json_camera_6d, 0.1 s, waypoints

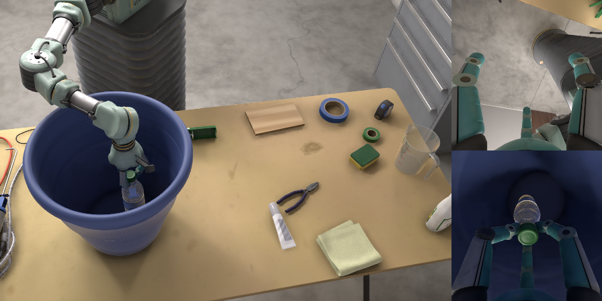R -279 75 1457, -6 62 78, -92 27 -29, 18, tips 0 -18 145, 19 11 146, -9 6 145. L 38 -641 1709, -6 62 78, -55 64 -54, 142, tips 0 82 147, 71 -41 147, -71 -41 147. Camera 1421, 6 -62 -78
{"right": {"position": [-0.279, 0.075, 1.457], "rotation": [0.391, 0.736, -0.553, -0.918, 0.274, -0.286], "gripper": 0.018, "thumb": [0.000, -0.018, 0.145], "index": [0.019, 0.011, 0.146], "middle": [-0.009, 0.006, 0.145]}, "left": {"position": [0.038, -0.641, 1.709], "rotation": [0.835, 0.462, -0.299, -0.546, 0.636, -0.545], "gripper": 0.142, "thumb": [0.000, 0.082, 0.147], "index": [0.071, -0.041, 0.147], "middle": [-0.071, -0.041, 0.147]}}

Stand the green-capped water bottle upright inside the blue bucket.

{"right": {"position": [-0.280, 0.082, 1.466], "rotation": [0.391, 0.737, -0.551, -0.918, 0.274, -0.286], "gripper": 0.017, "thumb": [0.001, 0.007, 0.129], "index": [-0.017, -0.011, 0.116], "middle": [0.020, -0.006, 0.123]}, "left": {"position": [0.038, -0.642, 1.710], "rotation": [0.835, 0.461, -0.300, -0.547, 0.635, -0.546], "gripper": 0.142, "thumb": [0.000, 0.082, 0.147], "index": [0.071, -0.041, 0.147], "middle": [-0.071, -0.041, 0.147]}}
